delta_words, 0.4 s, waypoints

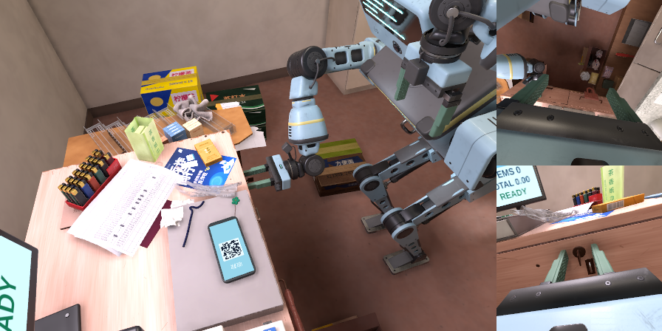R -64 781 660, -97 0 -24, -24 0 97, 44. L 301 428 516, 0 100 0, 24 0 -97, 110. Camera 914, -6 73 68, 100 8 0

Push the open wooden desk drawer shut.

R left 13 down 1 near 4 tipaway 0 L right 0
